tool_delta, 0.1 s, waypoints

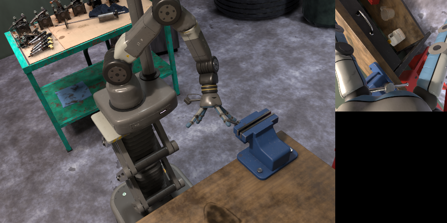R 50 858 826, -2 76 -65, 85 35 39, 126, tips 0 -103 102, 102 0 102, 0 102 102, -99 0 105. Camera 1783, -9 67 74, 99 14 0

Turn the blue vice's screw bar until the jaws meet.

R482535466501499501500t500498497i503500496m500503496r489500486
